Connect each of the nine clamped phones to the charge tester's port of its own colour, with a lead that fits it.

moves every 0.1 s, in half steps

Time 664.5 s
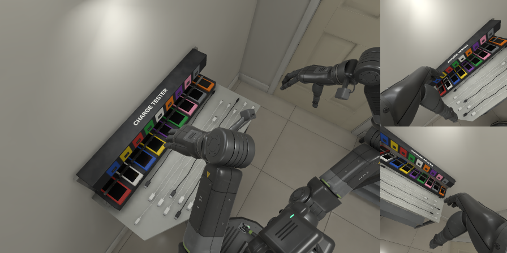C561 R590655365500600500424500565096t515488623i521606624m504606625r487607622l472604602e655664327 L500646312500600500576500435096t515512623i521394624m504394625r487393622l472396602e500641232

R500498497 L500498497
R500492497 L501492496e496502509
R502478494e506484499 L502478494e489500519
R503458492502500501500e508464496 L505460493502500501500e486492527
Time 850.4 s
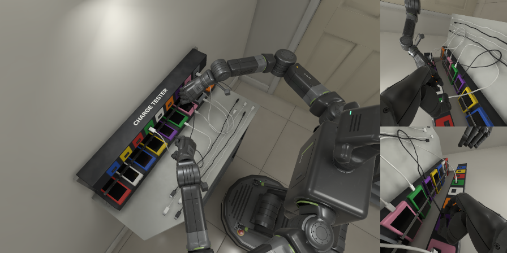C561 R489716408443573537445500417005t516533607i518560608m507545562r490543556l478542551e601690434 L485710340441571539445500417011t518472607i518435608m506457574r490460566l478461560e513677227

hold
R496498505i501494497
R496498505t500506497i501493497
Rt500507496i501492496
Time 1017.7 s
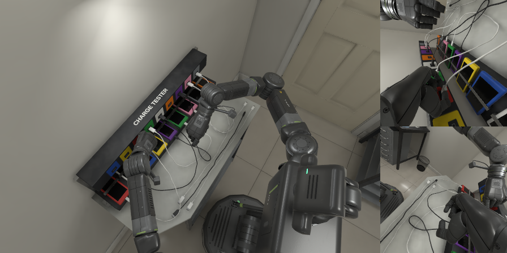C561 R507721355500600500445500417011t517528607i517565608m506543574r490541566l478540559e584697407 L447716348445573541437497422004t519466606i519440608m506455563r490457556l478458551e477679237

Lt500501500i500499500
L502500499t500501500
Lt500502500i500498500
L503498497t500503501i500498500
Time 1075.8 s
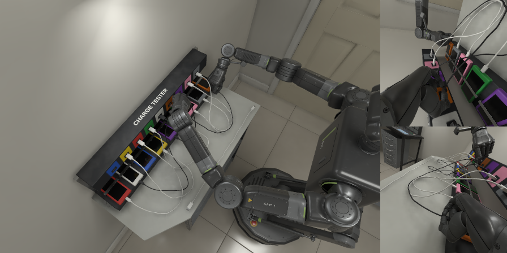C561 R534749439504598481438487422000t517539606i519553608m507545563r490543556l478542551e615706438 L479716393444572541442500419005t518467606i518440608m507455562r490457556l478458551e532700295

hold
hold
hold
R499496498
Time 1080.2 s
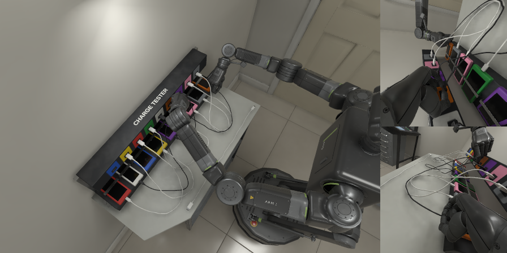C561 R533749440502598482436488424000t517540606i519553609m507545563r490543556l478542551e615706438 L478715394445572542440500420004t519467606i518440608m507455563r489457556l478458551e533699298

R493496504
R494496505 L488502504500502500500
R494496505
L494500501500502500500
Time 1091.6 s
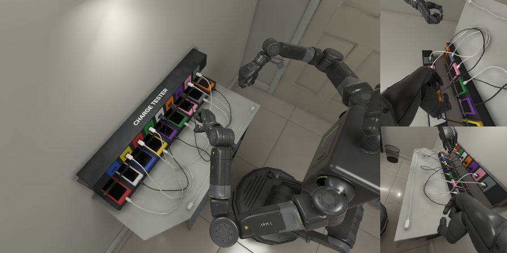C561 R570734435497599486409492459001t518535605i518559606m506543574r490540565l478539559e667705452 L504716370433571521470500405011t518472606i518434608m506457574r490460566l479461560e527707265

R515514480505534497500t500497502 L496514416500456500500
R514516478505534497500 L494512415500456500500
R514516481505534497500 L494514415500458500500
R514518481502536496500 L494514415500458500500
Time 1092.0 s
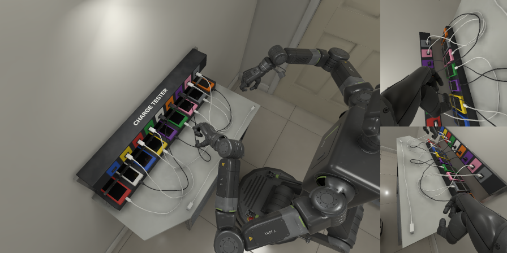C561 R572737432497599490402495480005t518532606i518561607m506544574r490540566l478539559e673704452 L503719353429571502498501400011t518472606i518434608m506457574r490460566l479461560e530708255

R515518480502536496500 L494514415498458501500
R514518478503534498500 L494512415498456501500
R515518480505534497500 L493514413497456499500
R515518480505534497500 L492514416500458500500
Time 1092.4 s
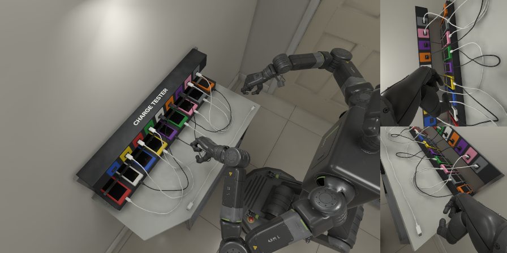C561 R575741428497600492400497503005t518532606i518561607m506544574r490540566l478539559e676705452 L501722336432571482526500403011t518472606i518434608m506457574r490460566l479461560e533708247

R515520480505534497500e499504498 L492516416500458500500
R513520479503534498500e494506499 L492518416500458500500
R514522481503536498500 L491524415499456498500
R514522481502536496500 L491536415499458498500
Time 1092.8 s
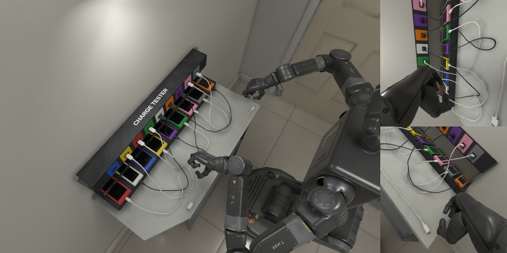C561 R578745425497600496403498525005t518532606i518561607m506544574r490540566l478539559e676706451 L500725319439571464551501414011t518472606i518434608m506457574r490460566l479461560e537707239

R514524481504536495500 L491546415498458501500
R513524479505534497500 L491562415498458501500
R514524481503532498500 L490572420498460501500
R513522484503530498500 L491582429500464500500e521502474
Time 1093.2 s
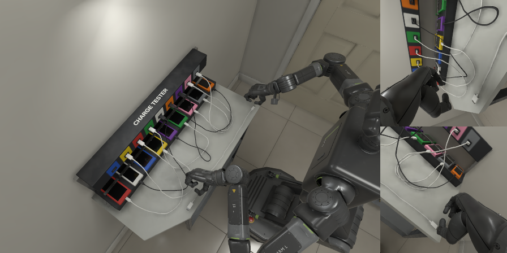C561 R580750421498600499411499546005t518532606i518561607m506544574r490540566l478539559e672711450 L498736303451571449572500431011t518472606i518434608m506457574r490460566l479461560e541707232

R510520486503528498500 L493580440500470500500
R507516488503522498500 L496568455500476500500
R506512491502514499500 L496548469500484500500
L499524484500492500500
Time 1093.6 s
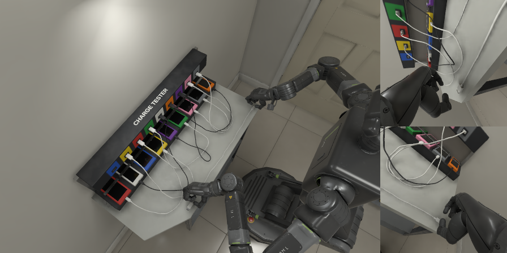C561 R582754419499600500419499559005t518532606i518561607m506544574r490540566l478539559e668715449 L497750293460571442583501444011t518472606i518434608m506457574r490460566l479461560e544708229

L501508494
hold
hold
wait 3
R502500503 L501498504
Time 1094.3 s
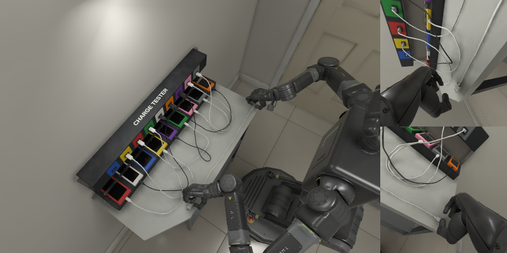C561 R582754419500600500420499559005t518532606i518561607m506544574r490540566l478539559e668715449 L497751292461571441583500445011t518472606i518434608m506457574r490460566l479461560e545708229

hold
R502500503499502498500
hold
hold
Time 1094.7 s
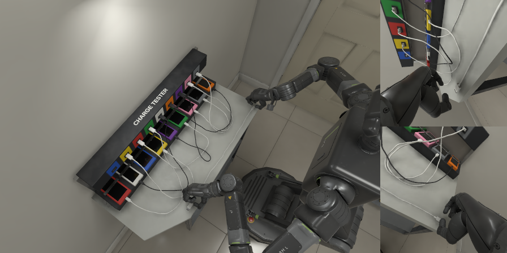C561 R582754419500600500420500560005t518532606i518561607m506544574r490540566l478539559e668715449 L497751293461571441583500445011t518472606i518434608m506457574r490460566l479461560e544708229

hold
R498508497 L502512499500498500500
R496520493 L502526499
R494530492500502500500 L502538499499498498500
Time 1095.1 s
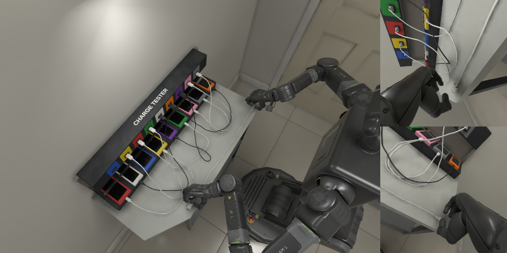C561 R582756419500600500420500560005t518532606i518561607m506544574r490540566l478539559e667716448 L497753293461571441584500445011t518472606i518434608m506457574r490460566l479461560e544709230

R496530493 L501540497
R497528495501502502500 L499536498500498500500
R499524498 L500528500
R500520500 L501518502
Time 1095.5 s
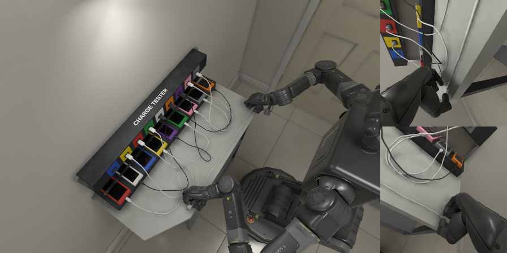C561 R581762418500600500421500561005t518532606i518561607m506544574r490540566l478539559e667719447 L497761292462571440584500446011t518472606i518434608m506457574r490460566l479461560e545712230

R501516502 L503512501
R500512500 L503510501
R500512500 L500510500
L500510500
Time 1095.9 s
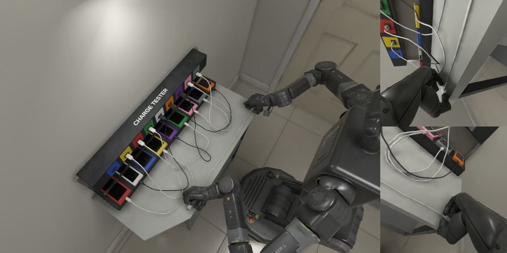C561 R581764418499600501421499561005t518532606i518561607m506544574r490540566l478539559e667720447 L497762292462571441584501446011t517471606i518434607m506457574r490460566l479461560e545713231

Ri500501501
L500508500
Lt501501501i500501501
hold
Rt500505501i500496501 Lt501496501i501504501
R500504500 Li501505501
hold
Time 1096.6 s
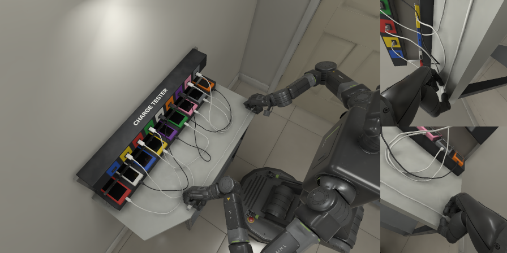C561 R581763418499600501421499561001t518536606i518559607m506544574r490540566l478539559e667720447 L497762292462571441584501446008t517469606i518435608m506457574r490460566l479461560e545713231

Rt500502500i500496500 L502508499t501497500i501505500
R502504499i501496501 Li501505500
Ri501496501 L503506498i501505500
R502502499t500502500i501496500 L503504498t501503500i500501500
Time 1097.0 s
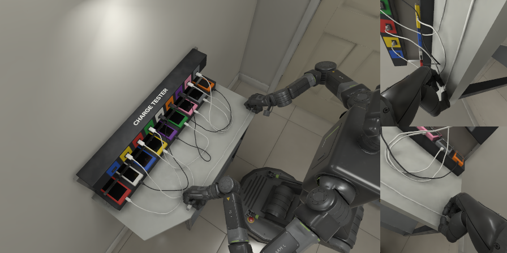C561 R581763418499600501421499561000t518538606i519555608m506544574r490540566l478539559e667720447 L497762293462571441584501447004t517467606i518438608m506457574r490460566l479461560e545713231

R502502499t500499500i499500500 L503500498t501498498i501504498m500500498r500500499l500500499
R502498499t500504498i500496498m500500499r500500499l501500499 L502494499t501494496i501508495m500500497r500500497l500500497
R502494499m500500497r500500498l501500498 L502486499t501491496i502510495m500500497l501500497
R503486501t501505498i501495498r500500497l501500497 L500478500t500493497i501507496m500500497r500500497
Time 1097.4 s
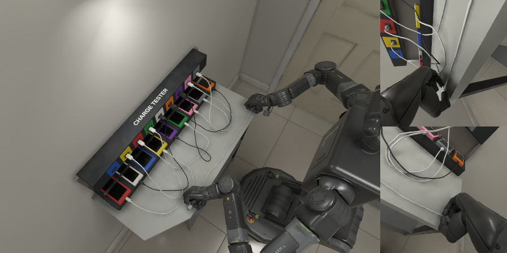C561 R581763418500600500421499561000t517538606i519554608m506544573r490540565l479539559e667720447 L497761292462571441584500446004t518467605i518440607m506457572r491460564l479461558e545713231

R501480502t501505497i501495497m500500497r500500497 L500472500t500495498i501506498m500500497r500500497l501499497
R501474502t501504498i501495498m500500497r500500497l500500497e493484507 L500472500t500496499i500504499m500500497
R500470500m500500497r500500497 L500472500m500500497r499500497
R502470499m500500497r500500497l501501498 L502478499m500500497r499500497l500500498
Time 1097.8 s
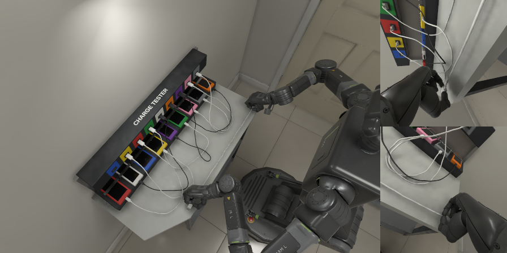C561 R581760418499600500421499561000t518539606i519554608m506544569r490540562l479539556e666718448 L497757292462571440584500446004t518467606i518440608m506457569r491460561l480460555e545711230

R501470502t500504498m500500497r500500497l501501498 L501480502i501505498m500500497l500500498
R501476502 L501484502t500495498m500500497r500499497l500500498
R501482502t500505498i501495497m500500497r500501498l500500498 L500488500
Lm500499498l500499499
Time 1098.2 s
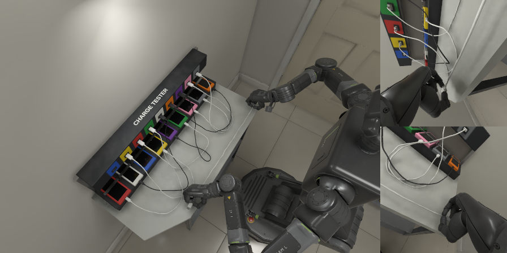C561 R581754418500600500421499561000t518539606i519553608m506544566r490540558l479540553e665716448 L497754292462571441584500446004t518467606i518440608m506457565r490459557l479460552e544710230

hold
Rm500501498r499501498l500501499 Lr500499499l500499499
hold
hold
Rr500502499l500501499 Lm500499499r499499499l500499499
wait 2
R514488488 L509484499
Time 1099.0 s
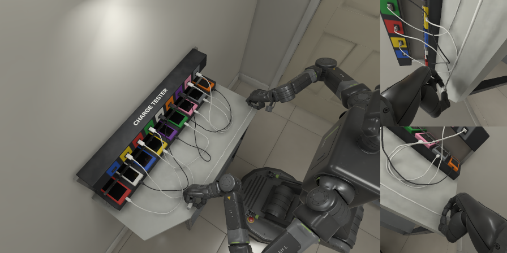C561 R581754418500600500421499561000t518539606i519553608m506545563r490543556l478542551e665716449 L497753292462571440584500446005t518467606i518440608m506455563r490458556l478458551e545710230

R528476477 L518466498
R537454468 L521444495
R538440470 L519434497e495472496
R527438479 L511440498
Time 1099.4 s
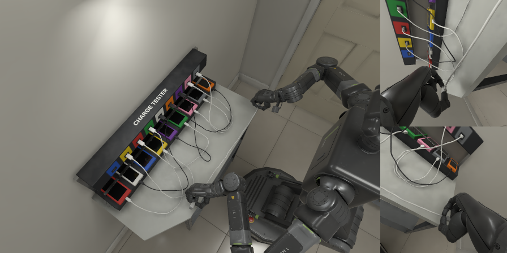C561 R586747413499600501421499561000t518539606i519553608m506545563r490543556l478542551e665714449 L500745291462571441584500446005t518467606i518440608m506455563r490458556l478458551e544707229

R515448490t501506497i501494496 L504454499
R505470497t501507497i501493496 L500474500
R500486500t501505498i501495497
hold
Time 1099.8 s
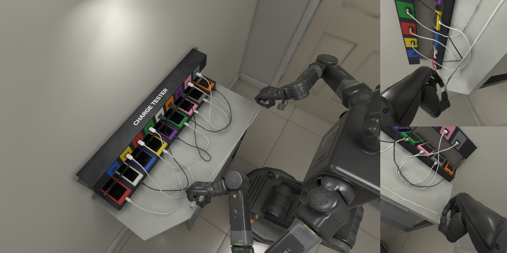C561 R588740411499600501421499561000t518539606i519554608m506545563r490543556l478542551e663712450 L501739291462571441584500446005t518467606i518440608m506455563r490458556l478458551e544704228

hold
hold
B501502502
B507510510
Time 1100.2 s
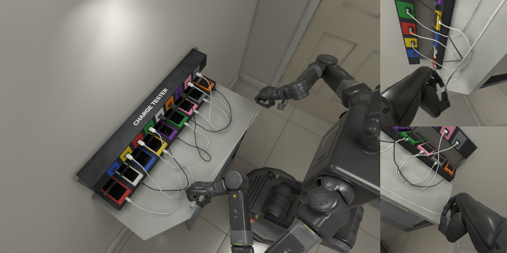C561 R588740411500600500421499561000t518539606i520554608m506545563r490543556l478542551e663712450 L501739291462571440584500446005t518467606i518440608m506455563r490458556l478458551e544704228

B515522522
B523534534
R487500494501500497500 B529544544
B533550549
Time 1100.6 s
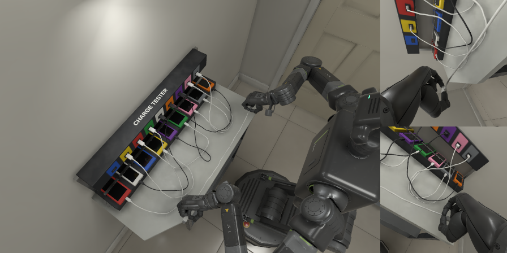C561 R567740401499600500416499554000t518539606i520554608m506545563r490543556l478542551e638712445 L491739274467571437589500454005t518467606i518440608m506455563r490458556l478458551e539704214

B534551550
L503498501 B531547546
B526539539
B519528529
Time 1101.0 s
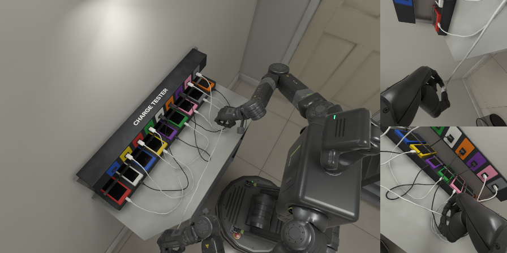C561 R535741380500600501409500542000t518539606i520554608m506545563r490543556l478542551e600712435 L476740244476571434594500466005t518467606i518440608m506455563r490458556l478458551e532704192

L508494503498500501500 B510515515
hold
hold
hold
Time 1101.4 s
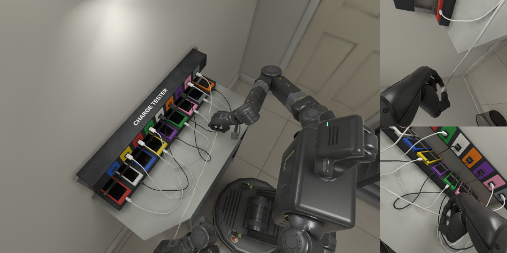C561 R530740376500600500408500540000t518539606i520554608m506545563r490543556l478542551e594712432 L475739239478571433595500468005t518467606i518440608m506455563r490458556l478458551e531705188

hold
hold
hold
hold
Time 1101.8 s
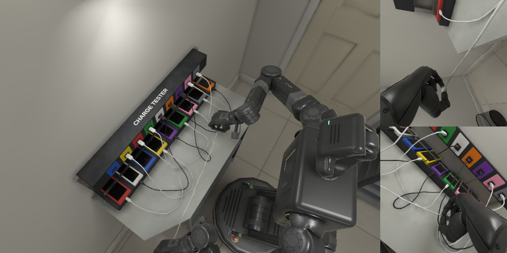C561 R530740376500600500408500540000t518539606i520554608m506545563r490543556l478542551e593712432 L475739238478571433595500469005t518467606i518440608m506455563r489458556l478458551e532704188

hold
hold
R497498492498496501500 L499496509500506500500
R492496484496490501500 L497492516500516500500
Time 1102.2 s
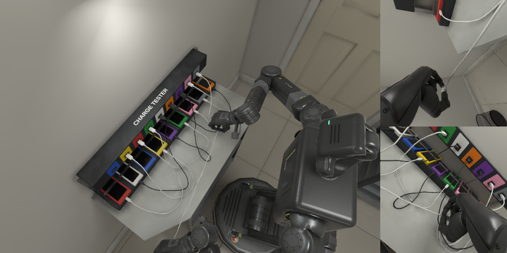C561 R530740376500600500408500539000t518539606i520554608m506545563r490543556l478542551e593712432 L475739239477571433595500468005t518467606i518440608m506455563r490458556l478458551e532704188

R485494471494484502500 L495488527500526500500
R481492464494480502500 L493486534500534500500
R475490454492476503500 L491486541500538500500
R472490446491472503500 L490484544500542500500
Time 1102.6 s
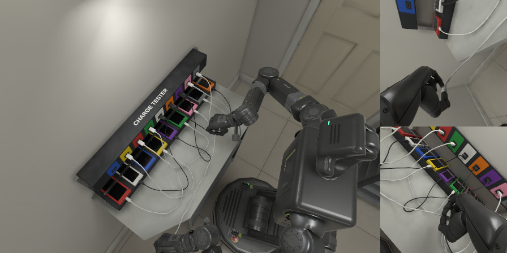C561 R526739369499600496404500528000t518539606i520554608m506545563r490543556l478542551e589713430 L473737245465570438586499450005t518467606i518440608m506455563r490458556l478458551e533703187

R468490441490472501500 L489482546500542500500
R466490440490470501500 L489482546500542500500i501506497r500499500
R463490439491470503500 L490482544501542497500t500494498i501507497
R461492438489470504500 L490484542501542497500t501493497i502508496
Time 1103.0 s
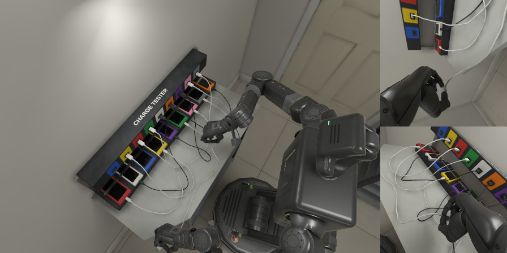C561 R520738357499600490400500508000t518539606i520554608m506545563r490543556l478542551e582715426 L470734254450571450569499428005t518467606i518440608m506455563r490457556l478458551e534700185

R460494436489470504500 L490482542500542500500t501491496i502509495
R457494435491470503500e456504471 L488484545500544500500t501490495i502510494
R457494435491470503500i500494496 L488484545500544500500t501489495i501511494
R456494435491470503500 L488484545501542497500
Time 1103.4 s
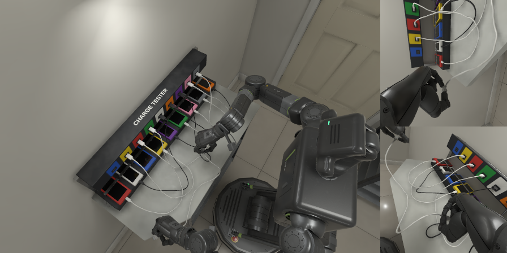C561 R512737345500599484401498489000t518539606i519554608m506545563r490543556l478542551e573716420 L467731263438571466546498411005t518467606i518440608m506455563r490457556l478458551e535698184

R456494435488470502500 L490484544501542497500
R456492435489472504500t501507497i502493496 L488482545502542499500
R456492435489472504500t500505497i501494496 L488482543500544500500
R457494435491470503500t501506497i502493496 L486482543500542500500
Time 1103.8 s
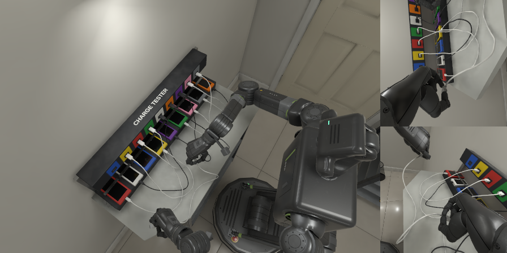C561 R503736332502597477405495470000t518539606i520554608m506545563r490543556l478542551e565718413 L465729271432572484521498402005t518467606i518440608m506455563r490457556l478458551e533697185

R456494435491470503500i500494496 L484480544500542500500
R456496435491470503500t501505498i501495497 L483482547500542500500
R451498441489472504500 L480482550500544500500
R446502445489470504500 L477480553500544500500
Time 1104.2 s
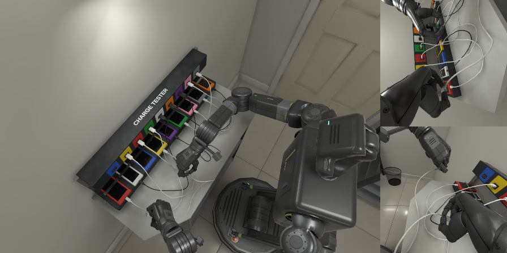C561 R494735319506596472413492452000t518539606i519554608m506545563r490543556l478542551e557718404 L461726280430572503493498400005t518467606i518440608m506455563r490457556l478458551e529699189

R436510459489472504500t501506497i501493496 L471478555500542500500
R428518477491474503500t501507496i501492495 L464476560500542500500t501491495i502509495
R425528504492480503500t501508496 L452474566500542500500t501492496i502508496
R428534526494486502500t501509495i502490494 L440472575500542500500t500495498i501505498
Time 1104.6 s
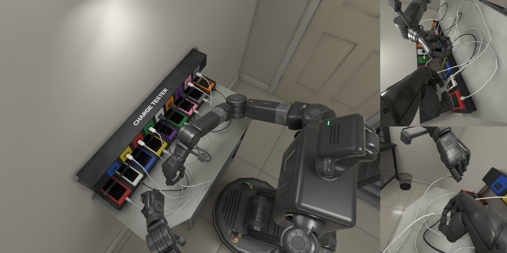C561 R481738313510594468422487439000t518539606i519554608m506545563r490543556l478542551e551718395 L454722292434572522467498406005t518467606i518440608m506455563r490457556l478458551e519703199

R433538543494488502500t501510494i502489493 L427470581500538500500i501506497e422504609
R441536549494486502500t501511494 L421470581500534500500i501505497
R457528545495484504500i501489493 L421474575500526500500i501505497
R472518535495482504500 L426480567500518500500
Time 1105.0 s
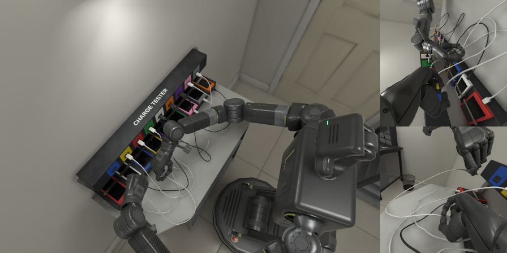C561 R469746321512593465428484432000t517539606i521553609m506545563r490543556l478542551e548718389 L439717308442573537446499416005t518467606i519440608m506455563r490457556l478458551e505703221

R486510526497484503500 L439488549
R495502517497488503500 L455492535499502503500t501494497i501506497
L476498515t501493496i501507496
R501498504498498501500 L492496507t500495498i500505498
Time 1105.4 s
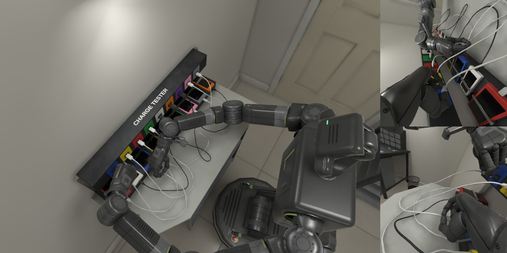C561 R467747325513593465434482427000t517539606i520553609m506545563r490543556l478542551e547718387 L430716315443573539442499418005t518467606i519440608m506455563r490457556l478458551e500700235

hold
hold
Li501505497
hold
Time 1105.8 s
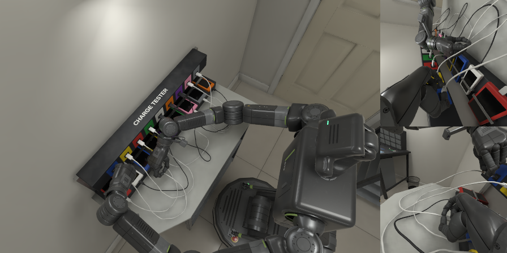C561 R467747325514592464434481427000t517539606i520553609m506545563r490543556l478542551e547718387 L429716315443572539443498418005t517467606i518440608m506455563r490457556l478458551e500700235

hold
R505496502
hold
hold
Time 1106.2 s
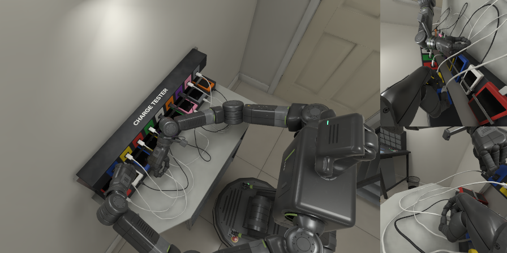C561 R467747325514592464434481427000t517539606i520553609m506545563r490543556l478542551e547718387 L429716315443572539443498418005t517467606i518440608m506455563r490457556l478458551e500700235

hold
hold
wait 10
R496500506506502504500 L503498501499500498500
R490502512510504511500 L501498502
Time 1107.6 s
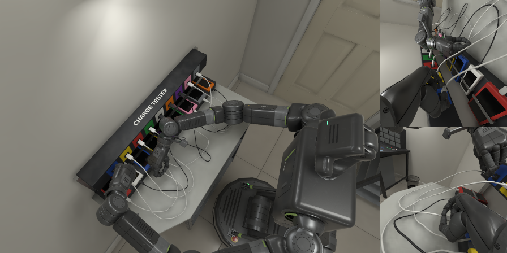C561 R466748326512593466434482427000t517539606i520553609m506545563r490543556l478542551e547718387 L429716315443573538443499418005t517467606i518440608m506455563r490457556l478458551e500700235

R485504516514506516500 L501496504501500496500
R483504517513506519500 L501496504
R483502512512506517500
R487502511511506513500 L501498502499500498500
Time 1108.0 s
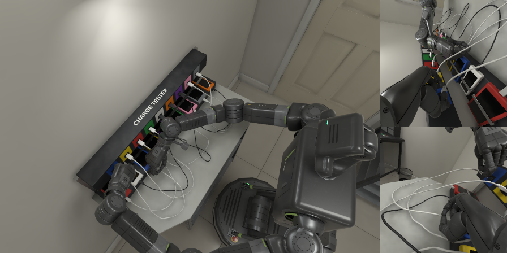C561 R462749329500597474433481428000t517539606i520553609m506545563r490543556l478542551e548718389 L429716316445574539443500418005t517467606i518440608m506455563r490457556l478458551e499699236

R490500508 L497496503
R493498509 L496496506
R494498508501500502500 L494496506
R496496506 L496498508
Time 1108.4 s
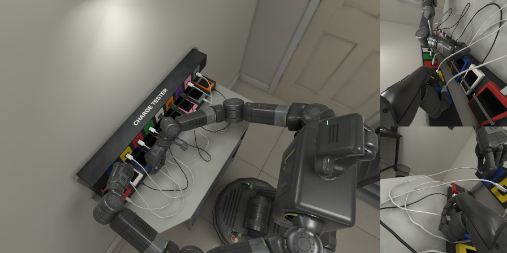C561 R460749330498597476433481429000t517539606i520553609m506545563r490543556l478542551e548717389 L427716316445574539443500418005t517467606i518440608m506455563r490457556l478458551e499699238

R498496505 L498498505
hold
hold
hold
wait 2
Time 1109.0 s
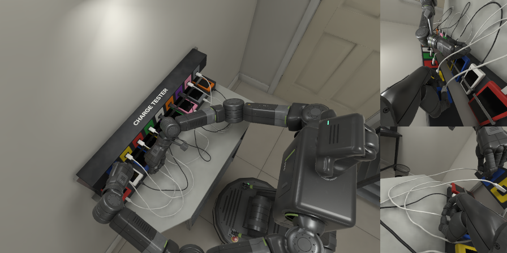C561 R460749330497597477433481429000t517539606i520553609m506545563r490543556l478542551e547717389 L427716316445574539443500418005t518467606i518440608m506455563r490457556l478458551e498698239

hold
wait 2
L504498501
L506500500
L508500499
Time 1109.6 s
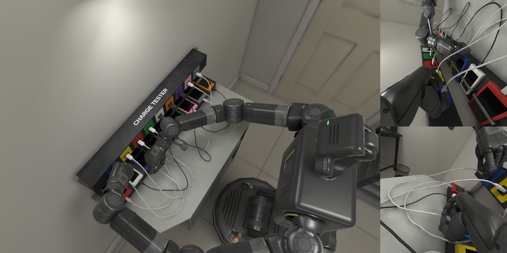C561 R460749330497597477433481429000t517539606i520553609m506545563r490543556l478542551e547717389 L428716316445574539443500418005t518467606i518440608m506455563r490457556l478458551e499699239

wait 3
L503496501
hold
L501496502
L499496503
